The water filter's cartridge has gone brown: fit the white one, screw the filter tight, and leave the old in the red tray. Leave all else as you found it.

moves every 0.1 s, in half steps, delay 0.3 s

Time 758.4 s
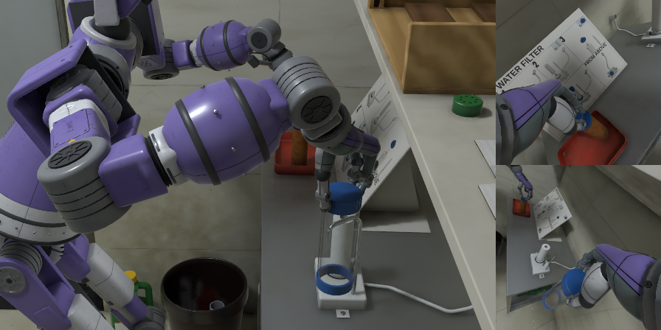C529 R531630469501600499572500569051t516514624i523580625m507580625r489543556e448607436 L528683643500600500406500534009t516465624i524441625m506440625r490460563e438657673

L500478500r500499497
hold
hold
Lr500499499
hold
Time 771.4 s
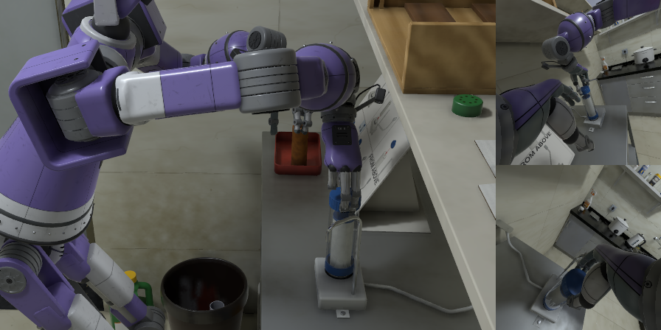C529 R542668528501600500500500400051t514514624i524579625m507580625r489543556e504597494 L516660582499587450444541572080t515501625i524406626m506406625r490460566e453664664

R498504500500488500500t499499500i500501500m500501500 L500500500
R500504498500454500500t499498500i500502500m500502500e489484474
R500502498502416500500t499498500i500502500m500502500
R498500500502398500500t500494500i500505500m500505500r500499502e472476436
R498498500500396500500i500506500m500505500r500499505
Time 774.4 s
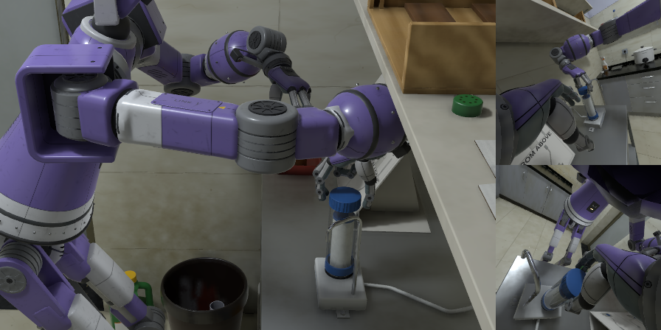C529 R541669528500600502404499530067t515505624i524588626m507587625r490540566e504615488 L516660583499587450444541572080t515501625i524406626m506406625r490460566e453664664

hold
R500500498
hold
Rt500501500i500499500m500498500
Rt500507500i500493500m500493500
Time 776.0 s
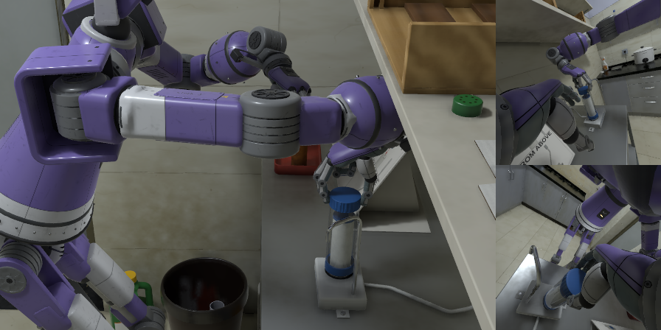C529 R541669528500600499406501533051t514514624i524579625m506580625r490540561e504613488 L516660583499587450444541572080t515501625i524406626m506406625r490460566e453664664

R500502498500606500500t502519497i499491499m500489498r500501498
R500502498500606498500t501518497m499490498e440482421
R500502498500602498500r500501499
R500502498500598498500r500501499e451458455
R500502498500590498500t502519497m500489498e465444475
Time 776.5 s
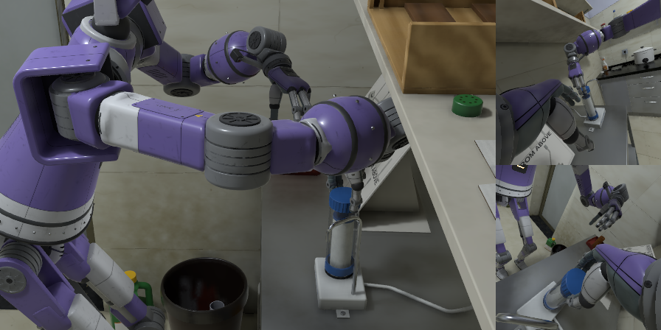C529 R541669528499600499474501596051t515514624i524580625m507580625r490541557e492611465 L516660583499587450444541572080t515501625i524406626m506406625r490460566e453664664

R500502498500576498500t502520497i499490499
R500502498500568500500e486464496
R500502498500568500500t501520497e495496495
R500502498500572500500e501526494 Le500500500
R500502498500576500500e510534501
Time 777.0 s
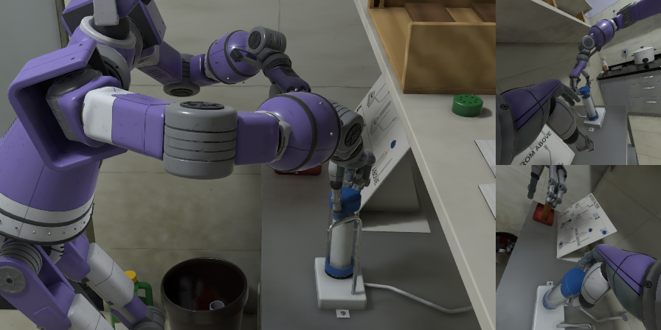C529 R541669528500600499556501583051t515514624i524580625m506580625r490543555e481600455 L516660583499587450444541572080t515501625i524406626m506406625r490460566e453664664

R500502498500586500500 Le499496504
R500500498498596500500e541506540
R502502500498600500500
R500502500500604500500e559498572
R500502498500604500500e556486582
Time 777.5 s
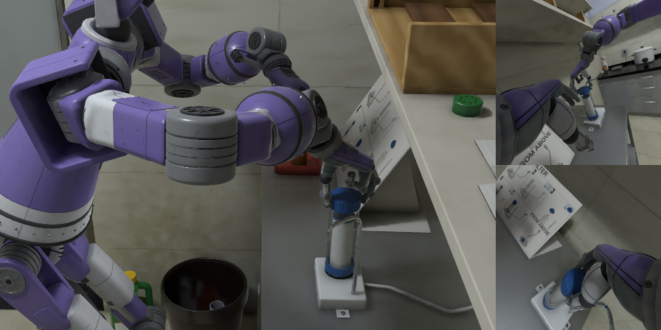C529 R541669528500600500596500528051t516514624i524580625m506580625r490543555e483603456 L516661582499587450444541572080t515501625i524406626m506406625r490460566e453664664

R500502498498604502500e551486585
R500502500498604502500t499521497
R500502500498602502500e537490586
R500502498500602502500e525468584
R498502498500600500500e520472579
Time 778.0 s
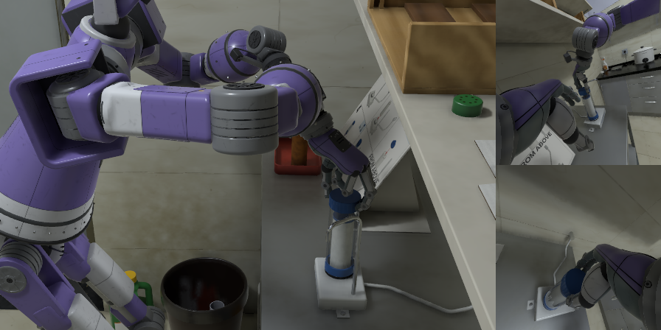C529 R541669528500600501578500437051t516513625i524579625m506579625r490543555e497602474 L516660583499587450444541572080t515501625i524406626m506406625r490460566e453663664

R498500500498568500500
R498500500500526500500e504498517
hold
Rt502521497i498492499
hold
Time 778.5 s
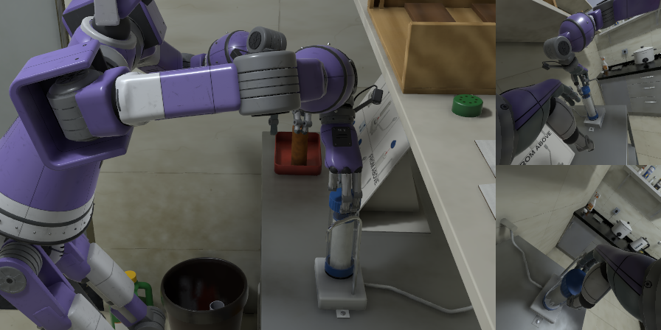C529 R541669528500600500502500400051t514513625i524579625m506579625r490543555e504598494 L516661583499587450444541572080t515501625i524406626m506406625r490460566e453664664

hold
R498500500500496500500t501513499i499495500m500494499
R500500500500494500500t500502500i500499500m500499500
R500502500500494500500t499499500i500501500m500501500
R500502500500488500500t499499500i500501500m500502500
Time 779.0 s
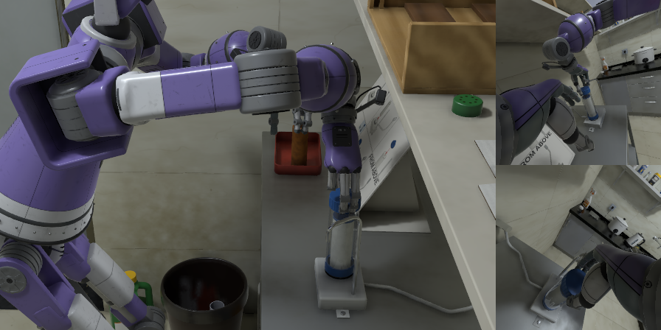C529 R541669528500600500500500400051t515513625i524579625m506579625r490543555e504597494 L516660583499587450444541572080t515501625i524406626m506406625r490460566e453664664

R500500500500454500500t499499500i500502500m500502500
R500500500500416500500t499498500i500503500m500503500e482476453
R500498500500398500500t500494500i500507500m500506500r500499503
R498500500500396500500t500495500r500499505e467480429
R500500500502396500500r500499505
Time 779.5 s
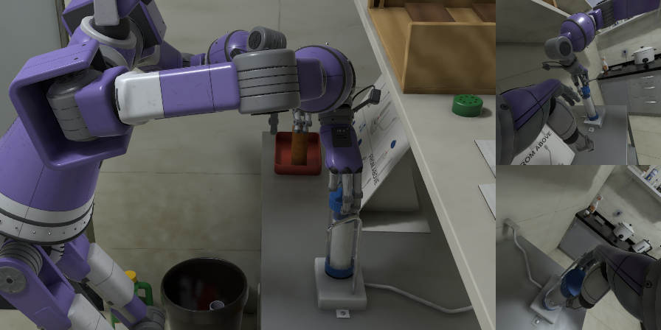C529 R541669528500600500516500401056t515510625i524581626m506582625r490543555e503597492 L516660583499587450444541572080t515501625i524406626m506406625r490460566e453664664

R500500500502398500500t501500500r500499506e454496417
R500500500500398500500r500499505
R500498500500396500500r500499504e446508420
R500498498502400500500
R500500498502404502500
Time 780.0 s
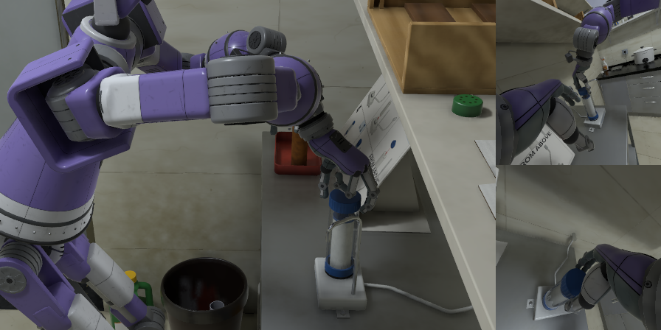C529 R541669528500600500591500457067t515505625i524588626m506587625r490541561e494592473 L516660583499587450444541572080t515501625i524406626m506406625r490460566e453664664

R500502498502414500500r500500501e468500468
R502498498502428500500
R502498498502438500500
R504498499502438500500e498528488
R504500499502436500500
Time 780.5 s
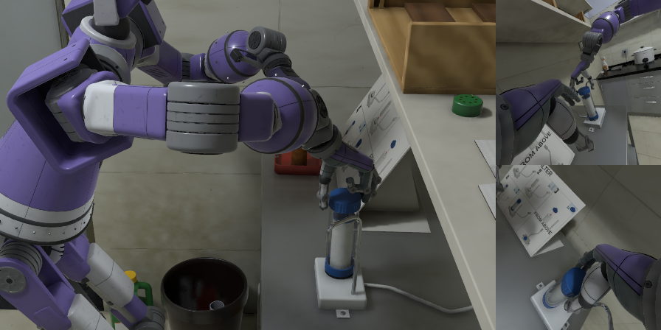C529 R541669528500600499589501546067t515506625i524588626m506587625r490540566e482594457 L516660582499587450444541572080t515501625i524406626m506406625r490460566e453664664

R502502500500434500500
R500500500500428500500
R500500502500420500500
R500500500502412500500e540534535
R500502500502402500500
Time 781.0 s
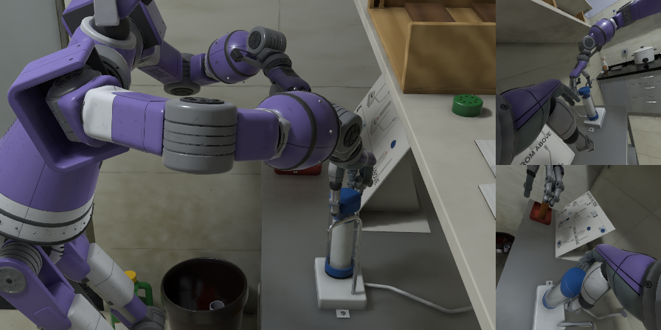C529 R541669527500600499548501588067t515506625i524588626m506587625r490540566e482601455 L516660582499587450444541572080t515501625i524406626m506406625r490460566e453664664

R500500502500400500500
R500502502498396500500e560512584
R500500500498394500500
R500500500498396500500
R500502500498394500500e540500596
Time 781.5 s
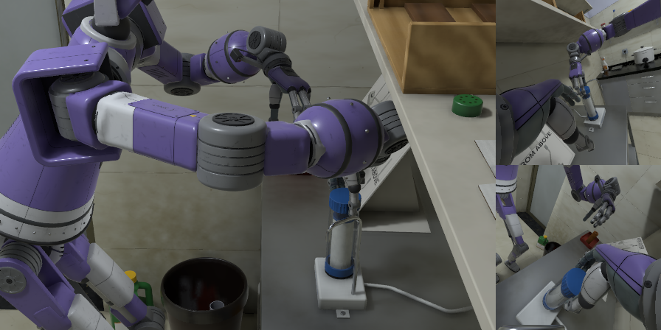C529 R541669528500600501467499594067t515506625i524588626m506587625r490540566e493611466 L516660582499587450444541572080t515501625i524406626m506406625r490460566e453664664

R502502500496394499500
R502500500496406497500
R500500500496444499500
R500498498496480499500
hold
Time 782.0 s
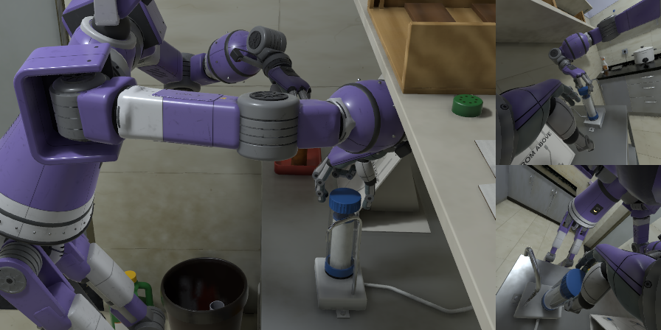C529 R541669528499600502403499525067t515506625i524588626m506587625r490540566e505612490 L516660583499587450444541572080t515501625i524406626m506406625r490460566e453664664

hold
hold
Rt500502500i500498500m500497500
R500500500500504498500t500507500i500492500m500491500
R500500500500506498500t500510500i500489500m500490500
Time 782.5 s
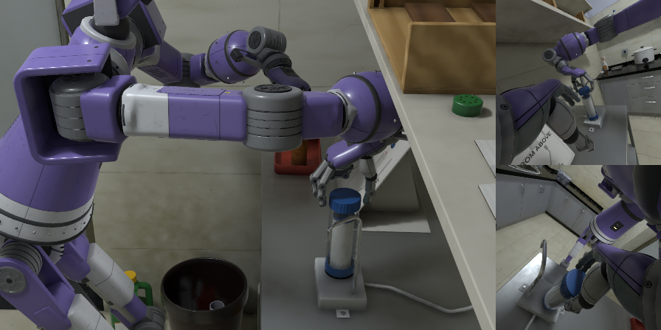C529 R541669528499600500400499500067t515506625i524588626m506587625r490540566e506612495 L516660582499587450444541572080t515501625i524406626m506406625r490460566e453664664

R500500498500506500500t500509500i500496500m500495500
R500500500500506502500t500498500m500499500
R502500500500514500500t501509499i499495499m500494498r500500499
R502502500500548500500t502521497i499489499m500488497r500500497e490496470
R500502498500584500500t502530494i499485498m500484496
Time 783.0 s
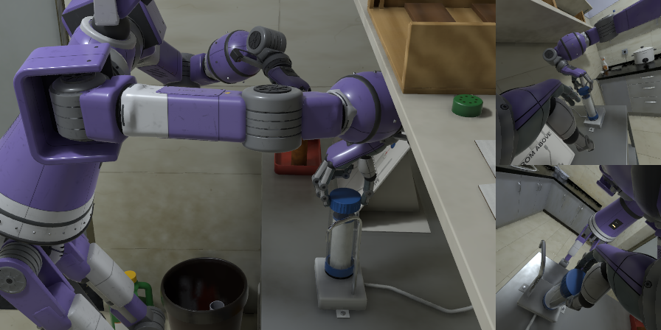C529 R541669528500600500400500503054t515512625i524580626m506580626r490540566e506612494 L516660583499587450444541572080t515501625i524406626m506406625r490460566e453664664

R500500498500600500500t502528494r500500497
R500500498500602500500t503528494i498484497m500483496r500500497e463496410
R500500498500604500500t503526495i498485498m499484497
R500500498502606498500t503524496i498486498m499485497r500500497e446488406
R502500498502604498500t503521496i499488498m500487497
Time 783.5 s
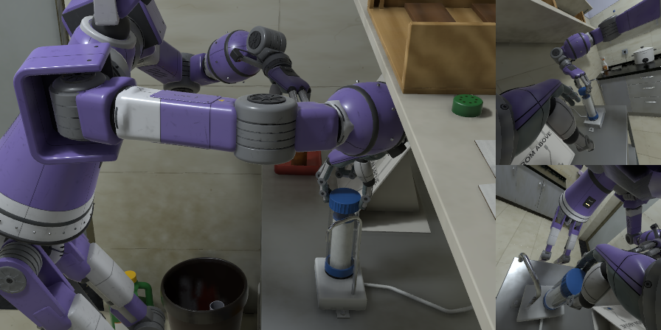C529 R541669528500600499416500554051t514514624i524579625m506579625r490540563e502612483 L516660583499587450444541572080t515501625i524406626m506406625r490460566e453664664

R502500498500602500500t502519497i499489499m500489498r500501497e443476430
R501500496500598500500t502517498i499490499
R501500496502592498500t501516498m500490498r500501498e453460458
R500502498500584498500t501515498r500501498e468442480
R500500498500570498500t501516498
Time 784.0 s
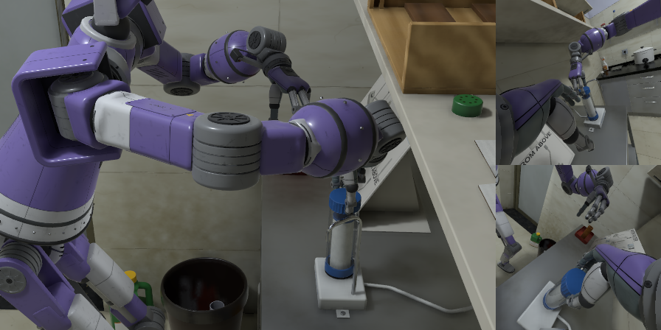C529 R541669528499600499497501600051t516513625i524579625m506579625r490541559e489608461 L516660583499587450444541572080t515501625i524406626m506406625r490460566e453664664

R500502498500560500500r500501499
R498502498500560500500e494480501
R498502498500562500500e497510494
R498502498500568500500e505530495
R500500498500572500500e516542500
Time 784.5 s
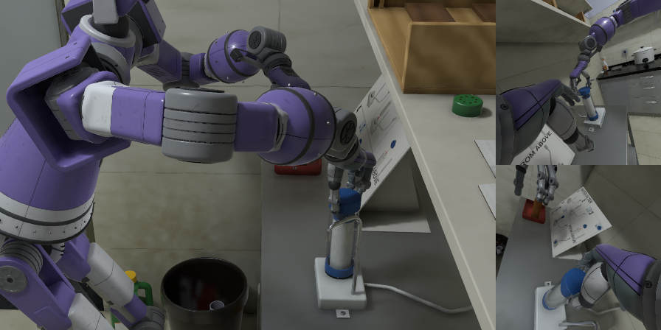C529 R542669528500600500564500577051t516513625i524579626m506579625r490542556e481595456 L516660583499587450444541572080t515501625i524406626m506406625r490460566e453663664

R500500498498588500500
R500500498498600500500
R500502500500602500500t500517498
R500500500500604500500
R500500500500604500500e554494582
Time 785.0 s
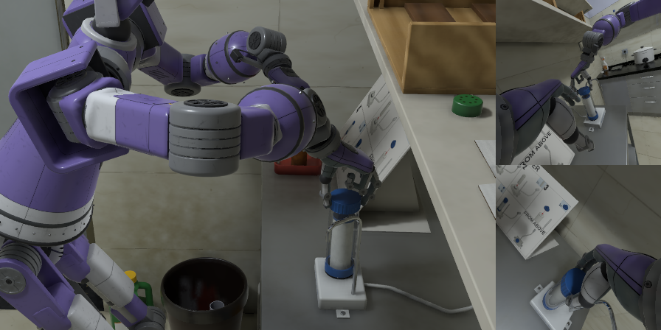C529 R541669528500600500598500520051t516513625i524579626m506579625r490543556e484601457 L516661582499587450444541572080t515501625i524406626m506406625r490460566e453664664

R500502500498604500500e549492587
R500502500498604502500e543496588
R498502502500604502500e533492583
R498502502500602502500e526484582
R500500502498590502500e517482571
